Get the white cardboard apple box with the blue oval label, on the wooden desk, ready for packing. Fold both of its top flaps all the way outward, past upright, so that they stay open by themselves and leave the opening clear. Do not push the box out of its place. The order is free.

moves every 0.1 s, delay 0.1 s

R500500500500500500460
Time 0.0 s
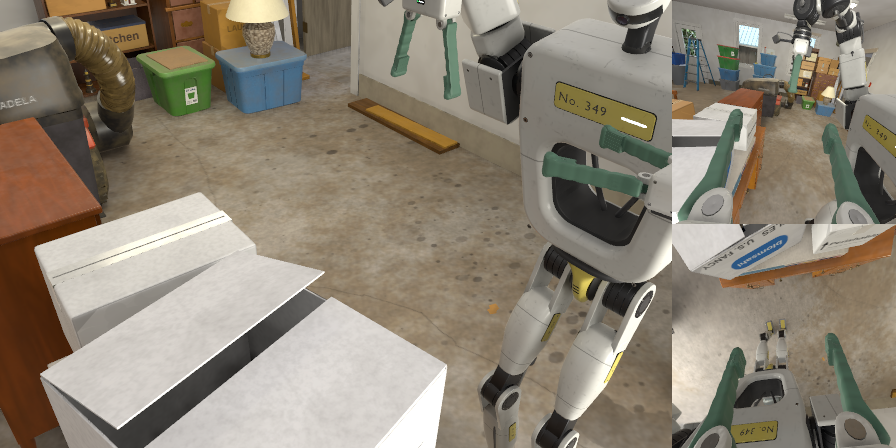C534 R545600508500600500442500581124e563530580 L588596438439507579579500561124e686647376

R498503500499496501460
R496508499498491502460e497501509
R494512499498487504460
R493514499497484505460
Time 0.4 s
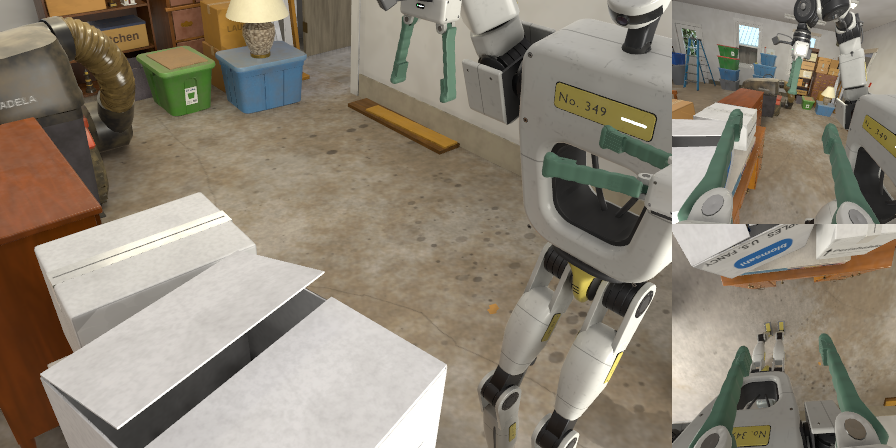C534 R544602508498600498434500575099e562530581 L588596438439507579579500561124e686647376

R492515498496482505460
R491516498496482505460
R492516498496483506460
R492516498496483506460
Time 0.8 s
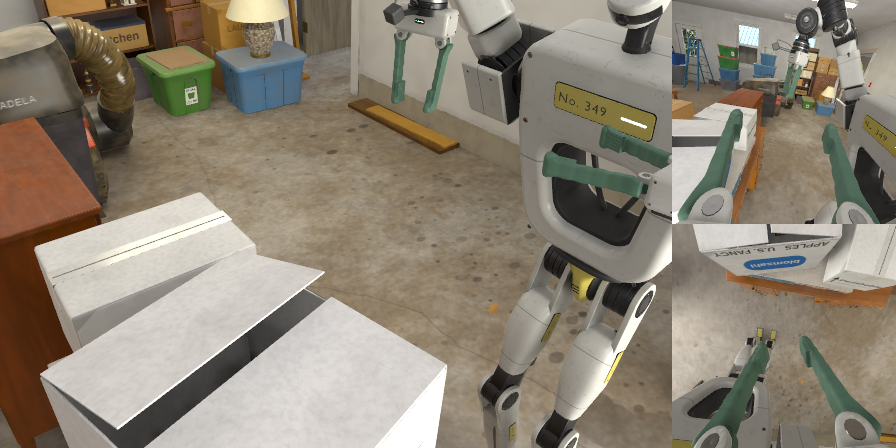C534 R540609507491599492417497555042e557533587 L588596438439507579579500561124e686647376

R492517498496483507465
R491518497497483507500e479514512
R491517497497483507500e477517509
R490518496496484508500
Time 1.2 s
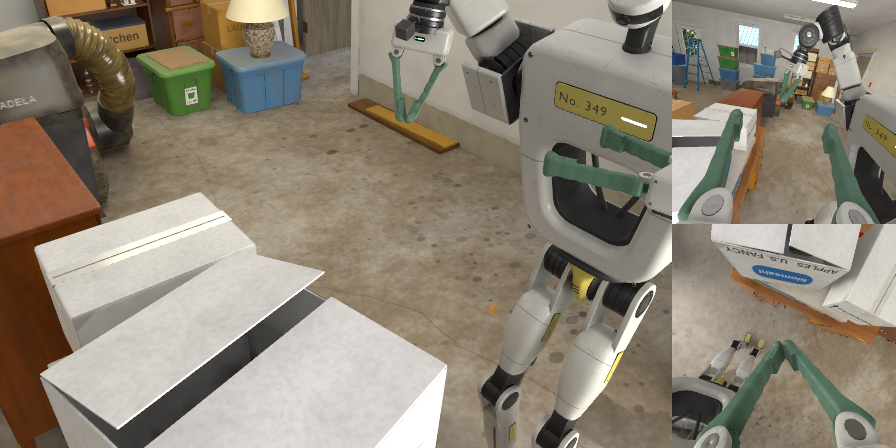C534 R537617506484597484406490532000e550537593 L588596438439507579579500561124e686647376

R490519496496484508500e483515510
R491518496496484508500e479519509
R490520495496484509500e481518509
R489521494497484509500
